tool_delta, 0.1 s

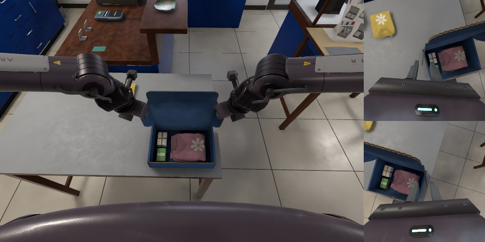R 155 519 368, -10 91 40, 94 -4 34, 29. L -155 519 370, 11 91 40, 93 5 -35, 29. Base. Head 0 57. Camera 792, 0 84 54, 100 0 0

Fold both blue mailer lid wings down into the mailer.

R501504520503499492495 L501496521498499508495 B500500500
